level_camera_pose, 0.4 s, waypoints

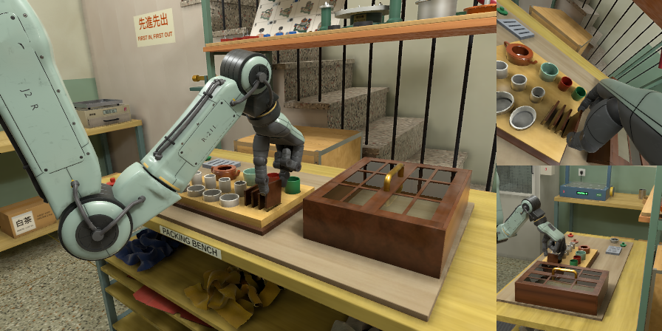R 43 254 694, -6 100 -5, 63 8 77, 32, tips 19 21 148, 20 90 150, 8 54 77, -13 51 68. Base. Camera 351, -2 29 96, 100 5 0
R511563423494600495563508577032t500500500i500500500m500500500r500500500 B500500500

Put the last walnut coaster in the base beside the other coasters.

R511565424495600495563507577017t501509499i501492499
